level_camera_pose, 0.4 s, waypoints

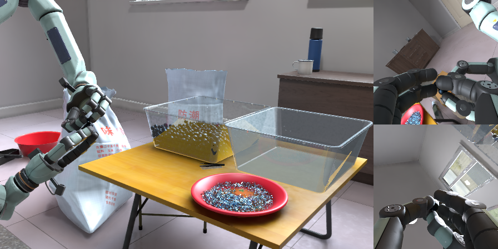R -256 270 925, 77 -59 24, -3 34 94, 2, tips 0 -14 176, 15 6 177, -15 15 178. L -255 229 923, 29 17 -94, -76 65 -11, 0, tips 0 12 158, 15 -6 159, -15 -8 160. Camera 442, 0 25 97, 100 -1 0
R436567481577441524497534594002t500500500i500500500m500500500 L436557481529517406424565489000t500500500i500500500m500500500

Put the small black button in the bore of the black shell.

R436567481577441524497534594000t500504499i500501500m500494498 L436558480529517406424564489001t500499499i500499500m500503499
